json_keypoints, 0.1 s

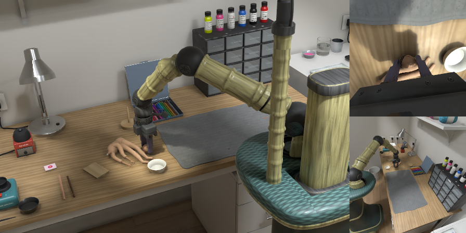R 497 387 26, 0 0 -100, -98 -18 0, 43. Camera -997 782 1050, 82 -28 -50, -36 -93 -6
{"arm": {"points": [497.2, 386.6, 146.4, 528.0, 392.6, 26.4, 466.3, 381.6, 26.4]}}

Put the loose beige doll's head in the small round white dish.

{"arm": {"points": [497.5, 386.9, 155.0, 526.7, 392.5, 35.0, 467.8, 382.0, 35.1]}}
